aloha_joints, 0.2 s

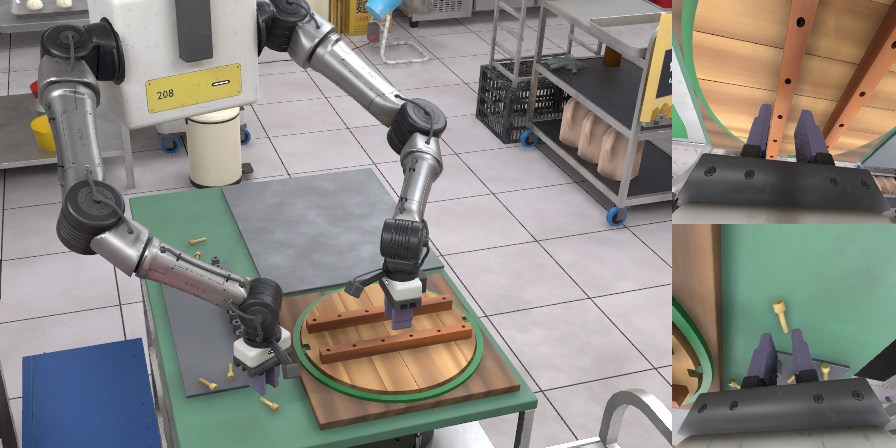R joints 64 18 -100 68 73 -65 43, 556 -98 891, 0 0 -100, 22 -98 0, 20. L joints 60 28 -79 73 65 -78 -60, 586 179 953, 0 0 -100, -96 26 0, 30. Torso joints 595. Base. Camera 1705 -666 1982, -73 46 -51, 52 85 1
[1.040, 0.487, -1.381, 1.271, 1.141, -1.369, -1.055, 0.32, 1.125, 0.316, -1.746, 1.180, 1.272, -1.133, 0.748, 0.21, 0.595, 0.000, 0.000, 0.000]

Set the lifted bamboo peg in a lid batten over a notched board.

[1.040, 0.487, -1.381, 1.272, 1.141, -1.369, -1.055, 0.32, 1.106, 0.298, -1.747, 1.135, 1.271, -1.114, 0.700, 0.21, 0.595, 0.000, 0.000, 0.000]
